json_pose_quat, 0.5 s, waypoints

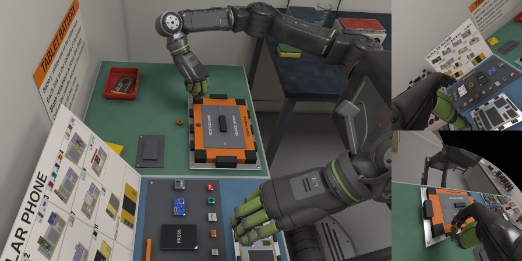R 509 -229 77, 0 0 -100, -73 68 0, 13, tips 15 32 124, 24 60 125, 6 61 125, -10 42 56, -22 42 51. L 409 296 248, 0 0 -100, -100 0 0, 96, tips 15 12 123, 21 -106 124, 4 -106 125, -13 -107 122, -28 -104 102. Base. Camera 575 534 710, -7 -68 -73, -100 3 7
{"right": {"position": [0.509, -0.229, 0.077], "rotation": [0.001, -0.397, 0.918, -0.001], "gripper": 0.013, "thumb": [0.015, 0.032, 0.124], "index": [0.024, 0.060, 0.125], "middle": [0.006, 0.061, 0.125], "ring": [-0.010, 0.042, 0.056], "little": [-0.022, 0.042, 0.051]}, "left": {"position": [0.409, 0.296, 0.248], "rotation": [0.001, 0.707, -0.707, 0.001], "gripper": 0.096, "thumb": [0.015, 0.012, 0.123], "index": [0.021, -0.106, 0.124], "middle": [0.004, -0.106, 0.125], "ring": [-0.013, -0.107, 0.122], "little": [-0.028, -0.104, 0.102]}, "base": [0.000, 0.000, 0.000]}

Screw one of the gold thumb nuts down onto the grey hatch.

{"right": {"position": [0.444, -0.216, 0.075], "rotation": [0.001, -0.775, 0.632, -0.001], "gripper": 0.000, "thumb": [0.017, 0.044, 0.120], "index": [0.023, 0.054, 0.123], "middle": [0.006, 0.055, 0.123], "ring": [-0.010, 0.041, 0.057], "little": [-0.021, 0.041, 0.052]}, "left": {"rotation": [0.001, 0.707, -0.707, -0.001]}}
